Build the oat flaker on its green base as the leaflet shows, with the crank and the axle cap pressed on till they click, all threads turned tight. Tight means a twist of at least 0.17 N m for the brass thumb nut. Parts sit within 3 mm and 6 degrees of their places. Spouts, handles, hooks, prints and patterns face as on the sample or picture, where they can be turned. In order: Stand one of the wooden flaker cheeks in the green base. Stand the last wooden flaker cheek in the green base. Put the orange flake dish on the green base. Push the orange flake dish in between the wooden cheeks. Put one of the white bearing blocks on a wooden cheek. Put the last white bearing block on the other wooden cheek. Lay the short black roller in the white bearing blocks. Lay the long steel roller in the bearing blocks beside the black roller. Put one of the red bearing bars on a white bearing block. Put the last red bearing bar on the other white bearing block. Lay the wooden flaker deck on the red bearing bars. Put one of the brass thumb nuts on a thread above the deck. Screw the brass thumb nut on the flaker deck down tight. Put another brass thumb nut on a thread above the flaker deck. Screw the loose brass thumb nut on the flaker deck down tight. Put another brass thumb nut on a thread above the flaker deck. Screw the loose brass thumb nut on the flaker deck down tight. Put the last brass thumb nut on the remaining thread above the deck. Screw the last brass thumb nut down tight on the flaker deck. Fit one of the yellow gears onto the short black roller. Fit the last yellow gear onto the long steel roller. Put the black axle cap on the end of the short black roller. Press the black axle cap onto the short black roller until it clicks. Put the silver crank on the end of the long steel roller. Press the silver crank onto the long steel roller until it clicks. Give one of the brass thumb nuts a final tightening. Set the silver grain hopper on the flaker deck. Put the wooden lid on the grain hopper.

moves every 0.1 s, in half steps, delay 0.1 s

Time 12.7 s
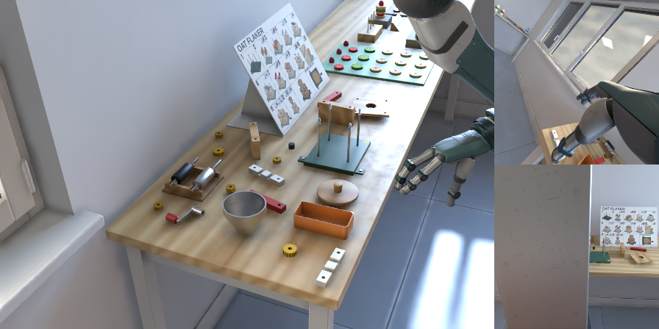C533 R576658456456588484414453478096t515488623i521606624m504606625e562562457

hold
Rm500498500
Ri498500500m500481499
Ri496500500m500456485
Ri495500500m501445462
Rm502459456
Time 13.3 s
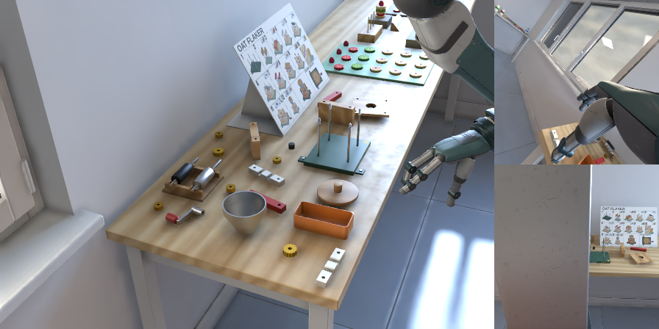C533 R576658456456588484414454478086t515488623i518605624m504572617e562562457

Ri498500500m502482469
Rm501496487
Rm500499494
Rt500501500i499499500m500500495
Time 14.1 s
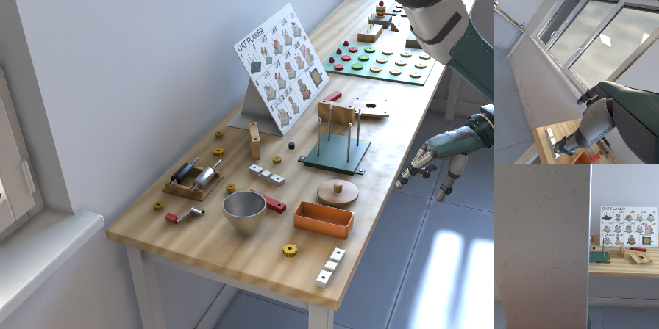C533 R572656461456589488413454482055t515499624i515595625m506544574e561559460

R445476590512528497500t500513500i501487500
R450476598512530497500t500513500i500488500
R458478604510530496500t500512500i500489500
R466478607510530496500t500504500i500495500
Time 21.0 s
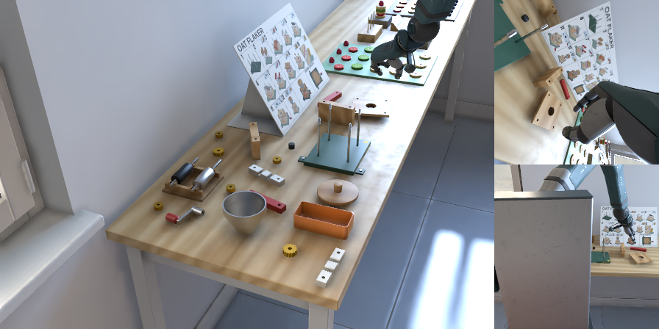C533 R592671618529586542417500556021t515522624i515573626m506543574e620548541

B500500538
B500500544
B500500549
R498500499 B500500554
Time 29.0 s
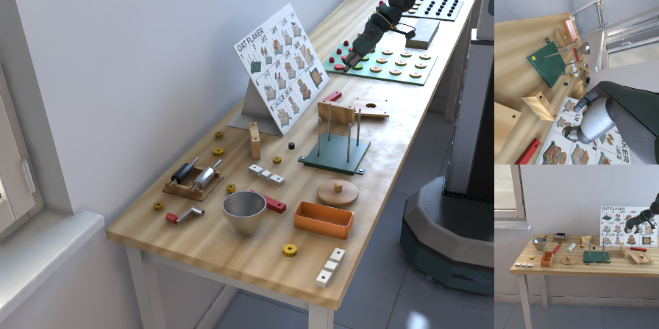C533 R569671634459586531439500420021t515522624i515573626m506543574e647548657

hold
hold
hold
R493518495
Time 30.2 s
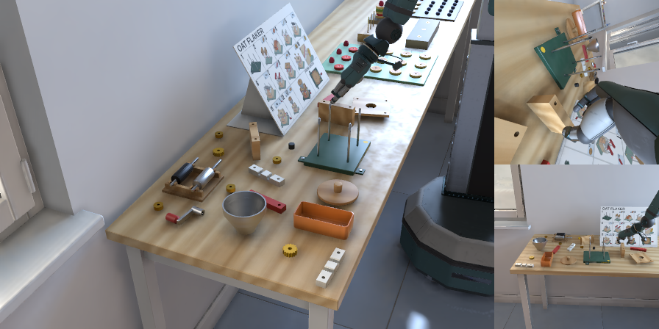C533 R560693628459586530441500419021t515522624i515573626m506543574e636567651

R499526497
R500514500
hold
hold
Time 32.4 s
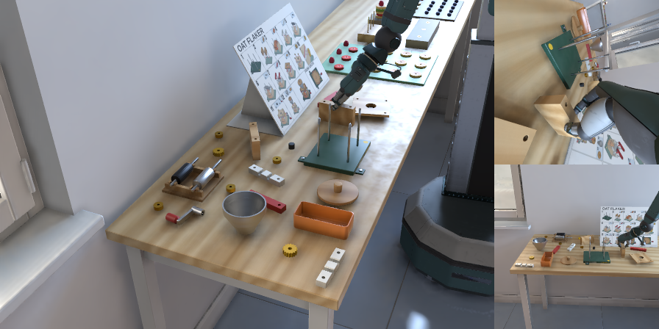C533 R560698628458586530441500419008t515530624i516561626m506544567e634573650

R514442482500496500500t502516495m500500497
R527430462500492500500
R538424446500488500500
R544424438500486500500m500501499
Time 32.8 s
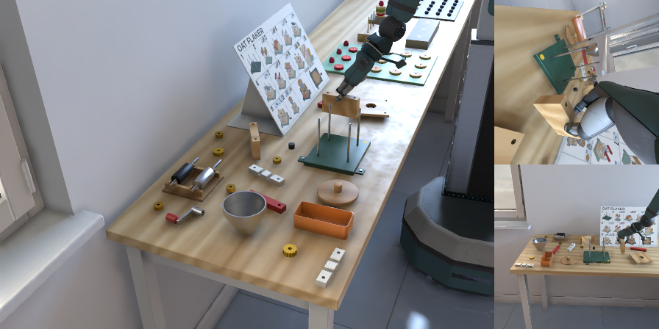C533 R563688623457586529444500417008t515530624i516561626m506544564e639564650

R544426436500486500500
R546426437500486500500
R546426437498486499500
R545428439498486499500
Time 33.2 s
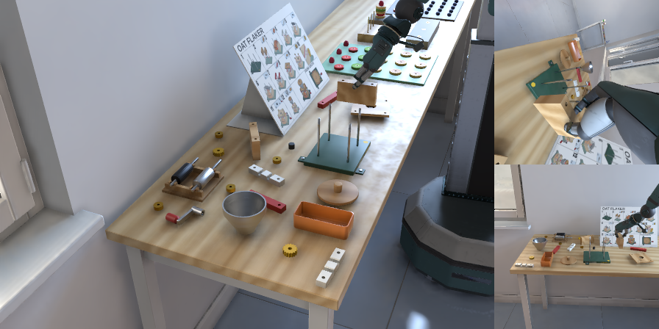C533 R572671610454586524453500412008t516530624i516561626m506545563e650551646

R539440449500488500500
R529456462500492500500
R516474477501496498500
hold
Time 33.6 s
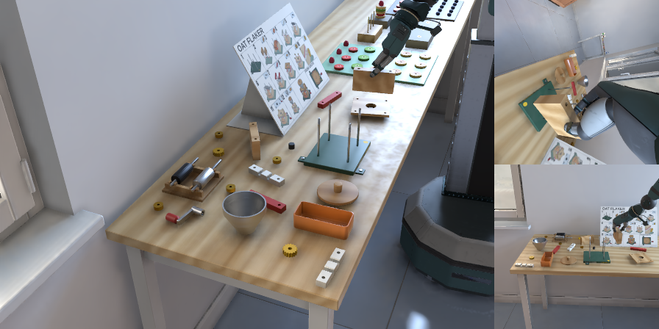C533 R580659599452586520460499408008t516530624i516561626m506545563e659542646

R502498496500500500500
hold
hold
B503500498
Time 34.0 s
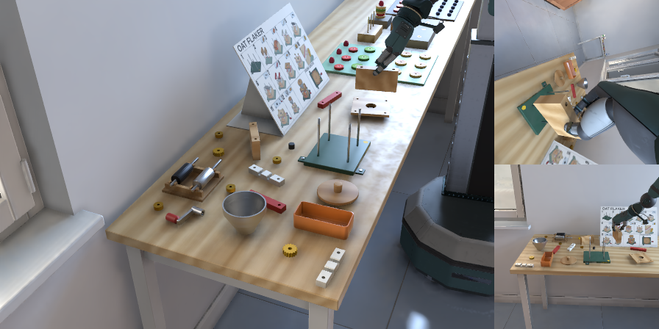C533 R581657598452586519461499408008t516530624i516561626m506545563e660541645

B514500494
B528500489
B542499484
B552499479
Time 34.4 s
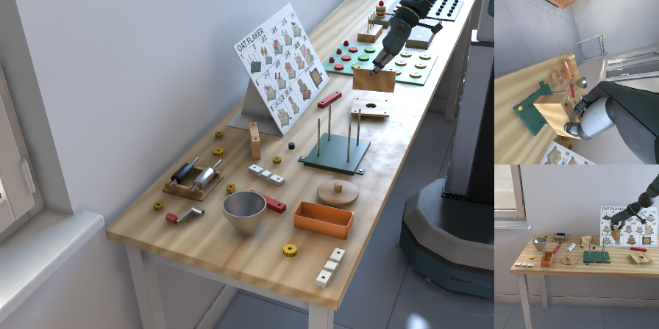C533 R578657595453586520460499408008t516530624i516561626m506545563e657541641

R497502501 B558499478
B559499477
B556499477
B550499480
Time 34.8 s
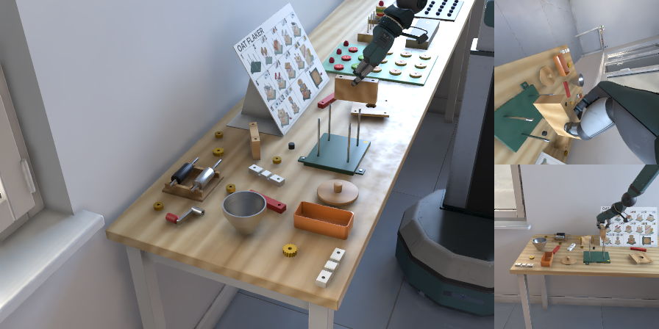C533 R563657581454586523454499411008t516530624i516561626m506545563e645541623

R502498501 B540499485
B526500490
B511500496
hold
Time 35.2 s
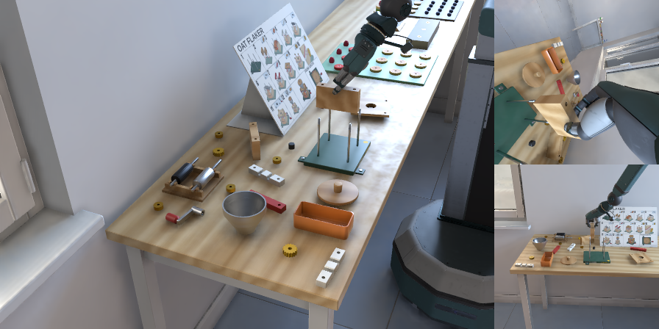C533 R551658572456586526450500414008t516530624i516561626m506545563e636541609

hold
hold
hold
hold
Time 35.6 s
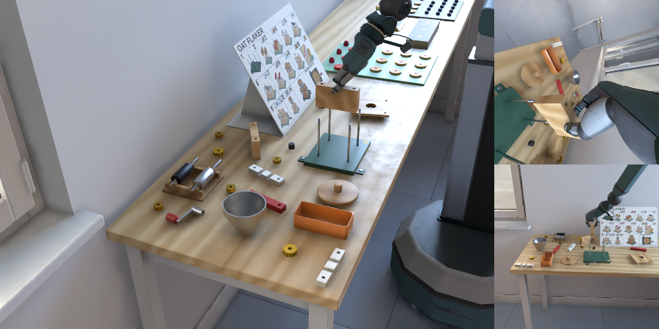C533 R551657572455586525449499414008t516530624i516561626m506545563e636541609

hold
hold
hold
R497514497500500500500
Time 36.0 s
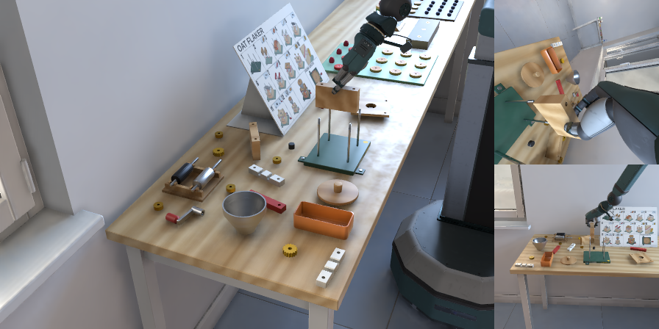C533 R551657572455586525449499414008t516530624i516561626m506545563e636541609

R495528491
R491534490
R493532491500500500500
R498526495
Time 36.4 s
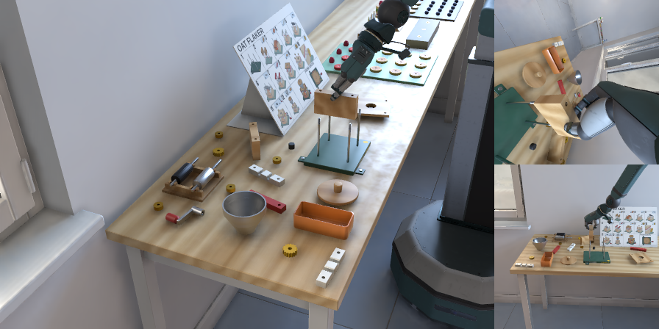C533 R550662571456586525450499414008t516530624i516561626m506545563e632545607

R501520498
R501516498
R501518498
R500516500
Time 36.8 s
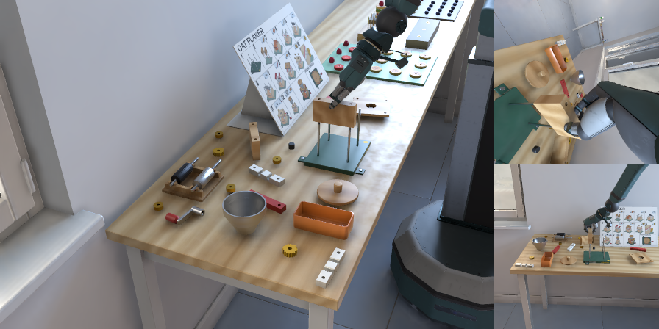C533 R549667570456586525450499414008t516530624i516561626m506545563e630548606

R500514500
R501508503
R503502503
R500498500
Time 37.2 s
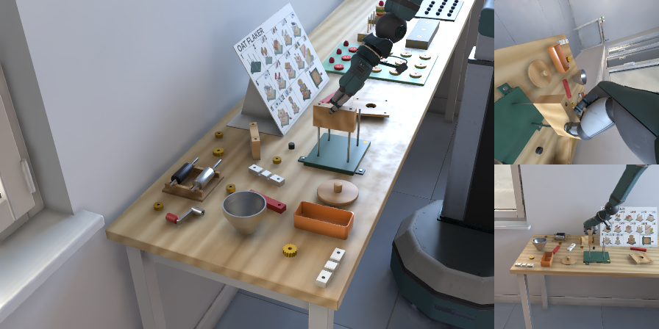C533 R549670570456586525450499414008t516530624i516561626m506545563e628550605

R495498496
R498500495
R503500497500500500500
R504500500
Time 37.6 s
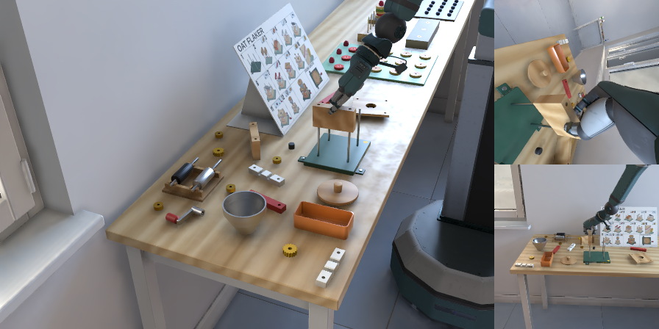C533 R549670570456586525450499414008t516530624i516561626m506545563e628550605

R501500503
hold
hold
hold
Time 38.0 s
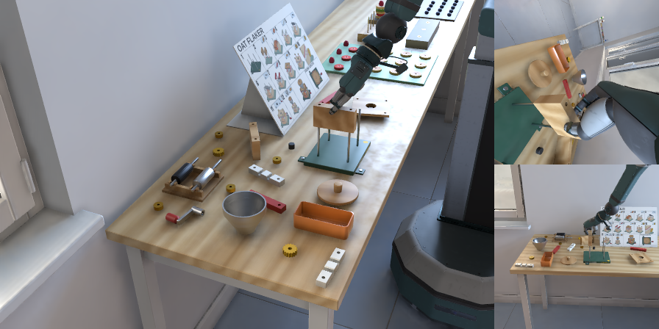C533 R549671570456586525450499414008t516530624i516561626m506545563e628550605

R500518500
R500538500
R500552500
R500554500
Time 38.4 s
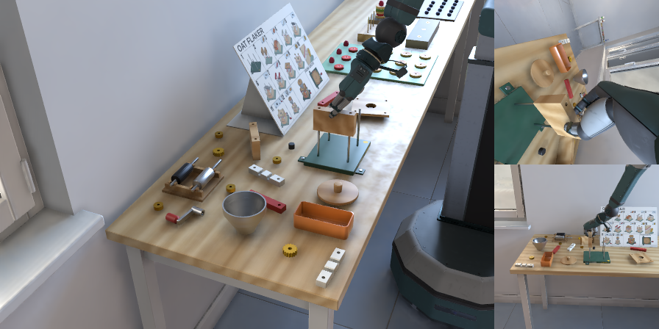C533 R549675570456586525450499414008t516530624i516561626m506545563e626553604

R500556500
R501556498
R501554498
R500550500
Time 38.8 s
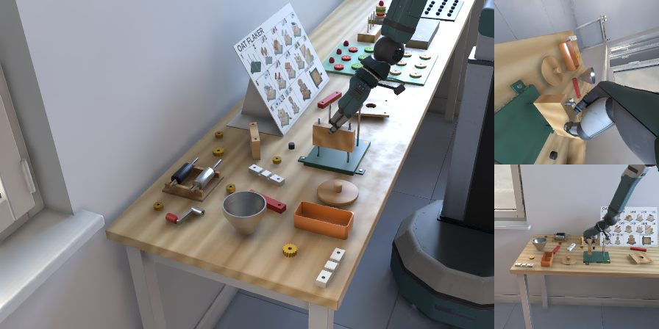C533 R549687570456586525450499414008t516530624i516561626m506545563e621562602

R502536501
R500522500
R500508500
R500502500
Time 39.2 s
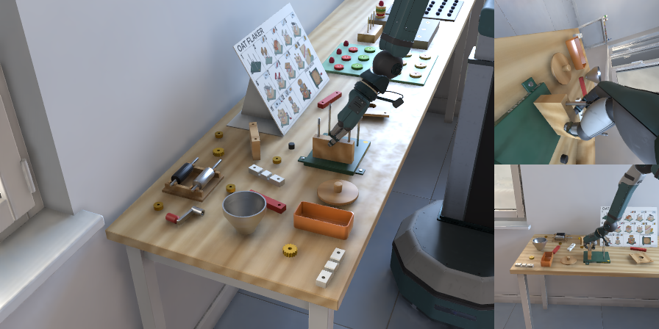C533 R549695570456586525450499414008t516530624i516561626m506545563e618568600

R500502500
hold
Rt502512496i501488496
Rt500504499i500496499
Rt500499500i500501500
Rt500497500i500503500
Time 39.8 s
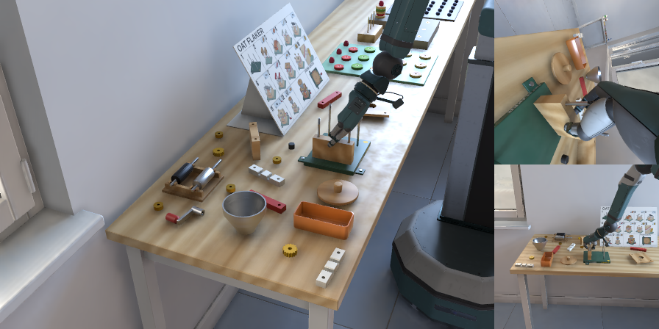C533 R549695570456586525450499414009t515529624i516562626m506545563e618568600

Rt500495500i500505500
Rt500494500i500508499m500498503
Rt500498500i500506499m500497505
Ri500503500m500499509
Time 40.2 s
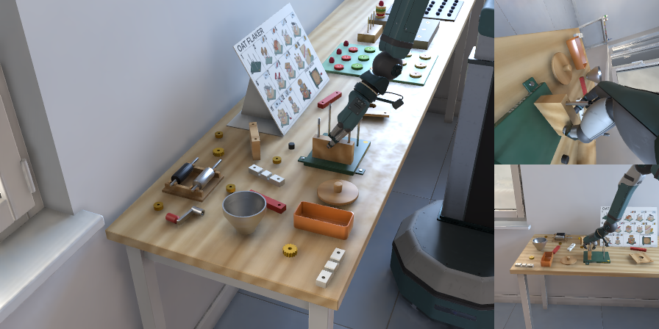C533 R549695570456586525450499414017t515524624i516568625m507544565e618568600

Rm500500506
Ri500499500m500501505
hold
hold
R497472501t500497500i500503500m500501501
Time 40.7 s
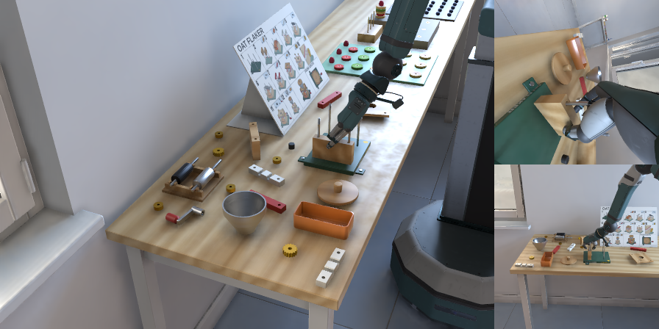C533 R549695570456586525450499414017t515524624i516569625m507543573e618568600

R493442501499504497500
R478416506493512495500
R466402509489518491500i499501500
R451402514485526489500
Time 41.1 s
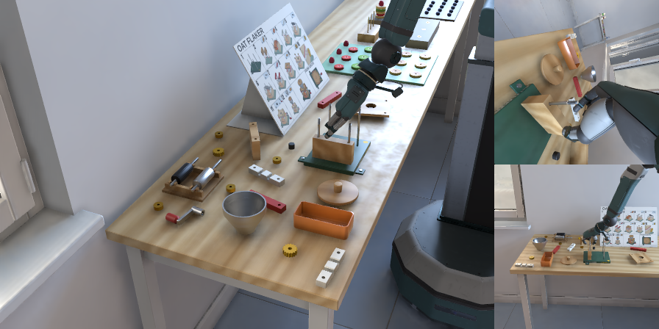C533 R547684571458587525447498416021t515522624i516572625m507544574e621561603

R439414520482530486500
R431448525478536484500
R427486528477538484500
R424516531476540485500
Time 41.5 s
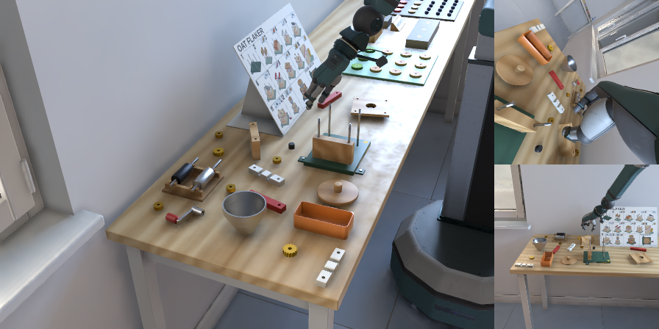C533 R536667574472594520429494430022t515521624i515572625m507544574e624554609

R423532533478540486500
R422544535477540488500
R424550535477540488500
R426552536477540488500
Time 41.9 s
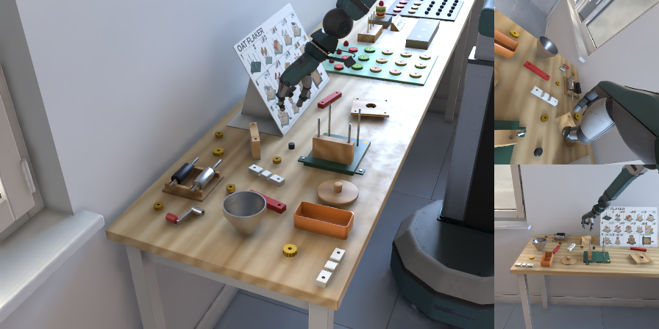C533 R520673581488599509411493456022t515521624i515572625m507544574e615566612

R425550538476540490500
R428548537476540490500
R432544537478538491500
R447534532483530493500
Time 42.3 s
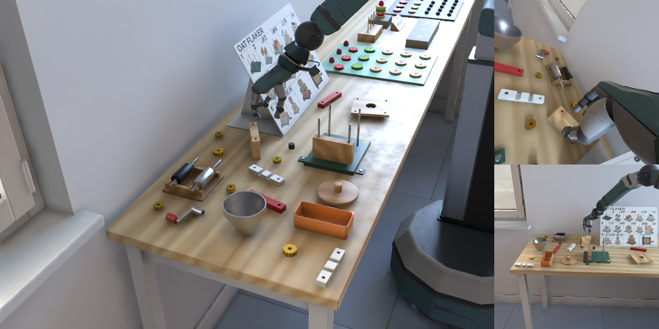C533 R504684587498600494401497485022t515521624i515572625m507544574e607586616

R464524524488520497500
R481512514494510500500
hold
hold
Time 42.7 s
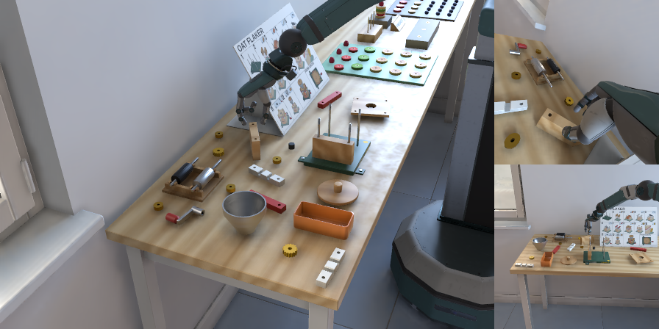C533 R496689592500599484400501502022t515521624i515572625m507544574e604601618

R500500500
hold
R500504500
R502522501504494502500
R504540502506490500500
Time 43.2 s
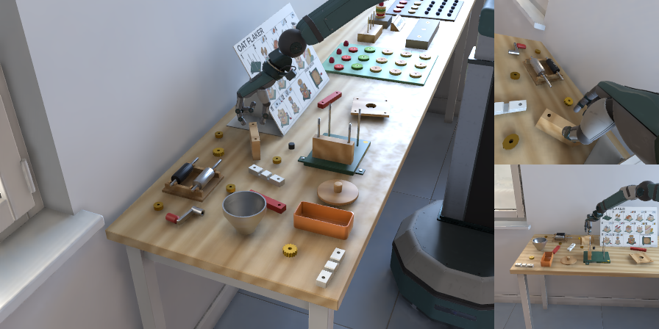C533 R496690592500599484400500502022t515521624i515572625m507544574e604602619

R502542501504494500500
R500534500
R500518500
hold
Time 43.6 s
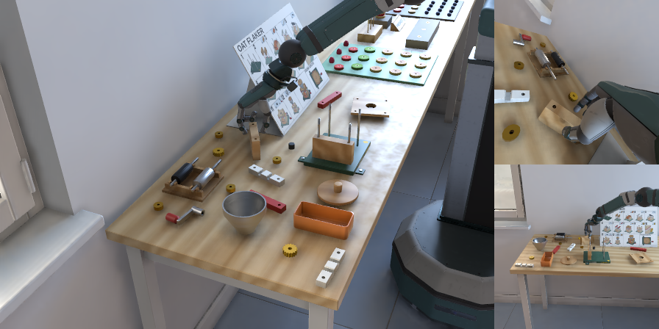C533 R496698593500599488400500498022t515521624i515572625m507544574e604610618

hold
R500500500
Rt500505500i500496500
hold
Ri500496500
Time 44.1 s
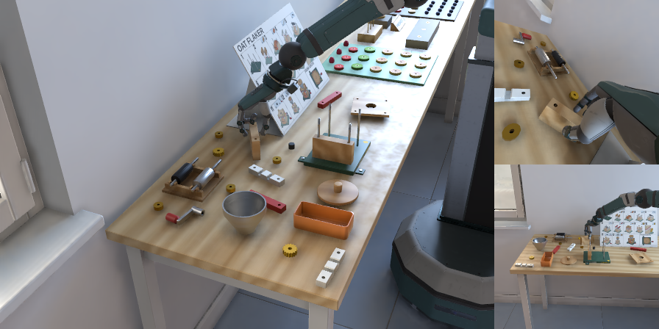C533 R496698593500599488400500498019t515524624i515571625m507544574e604611618

Rt500503500i500496500
Rt500503500i500496500
Rt500503500i500496500
Rt499503500i500495500
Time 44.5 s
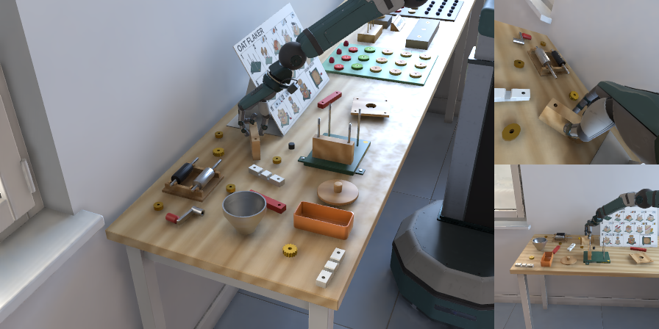C533 R496698593500599488400500498012t515528624i515566625m507544574e604611618

Rt499504500i500495500
Rt500499500i501495500
Rt501504499i501495499
Rt501511497i501490497m500500497
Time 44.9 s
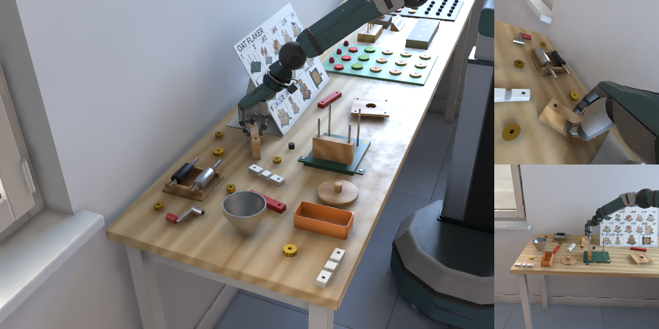C533 R496698593500599488400500498010t515528625i515562626m507544574e604611618

Rt502517495i502487495
Rm500500497
Rt501517495i502486495m500500497
Ri502485495m500500497
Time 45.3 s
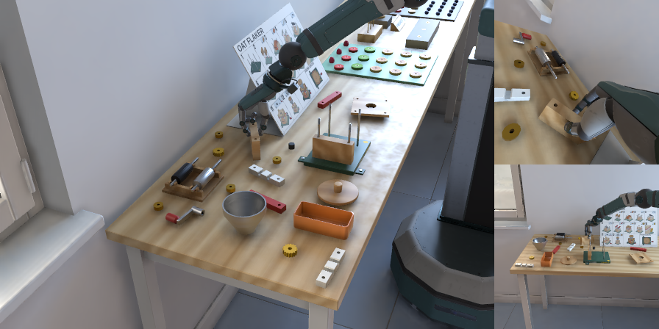C533 R496699593500599488400500498008t515530624i516562625m507544571e604611618

Rm500500497
hold
R501498498502496501500m500500497
R501498498511486500500
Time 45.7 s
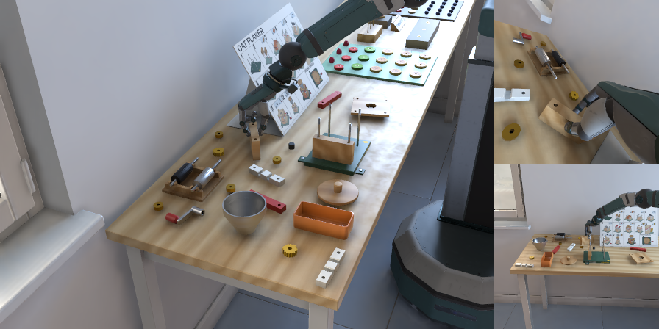C533 R496699593500599488400500497008t515530624i515562625m507544567e604611618

R500498496519474501500
R500500496524466504500m500500497
R502500496526464506500
R502500494525464508500
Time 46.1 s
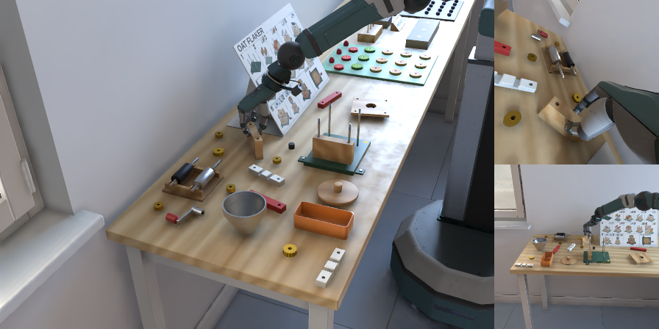C533 R496698592499600502403500477008t515530624i515562625m507544564e605614618

R504500495525466508500
R504500495524466510500
R504500495523466512500
R504502495524466515500
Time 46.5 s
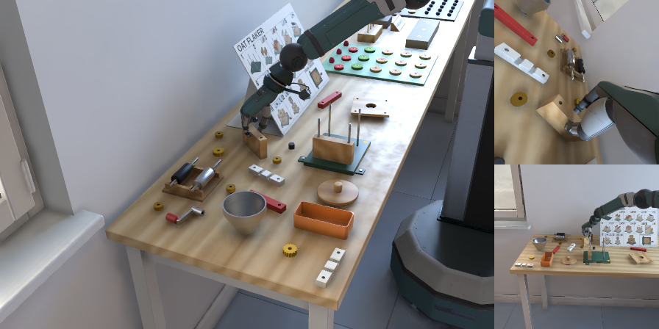C533 R497698592489598519412499453008t515531624i515562625m507544563e605611616

R503502497524466515500
R505502498523468516500
R505500498524470521500
R507502499521472522500
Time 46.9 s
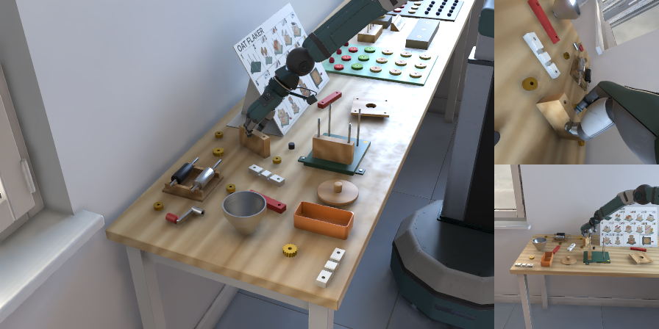C533 R497699592471591531426500433008t515531624i515562625m507544563e605606615

R507502499518478519500
R503502499511486511500
R500500500
hold
